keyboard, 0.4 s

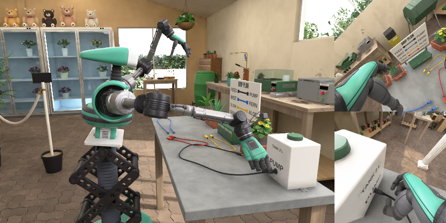R 372 419 850, 36 91 21, 13 17 -98, 13, tips 17 27 107, 17 67 108, 6 43 74, -10 41 65, -22 39 59. L 83 -37 1542, 0 100 0, -99 0 -14, 96, tips 15 12 123, 21 -106 124, 4 -106 125, -13 -107 122, -28 -104 102. Base. Camera 1324, 0 21 98, 100 2 0

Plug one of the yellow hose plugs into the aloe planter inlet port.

R> a59 r46 s9 ring 0 0 2
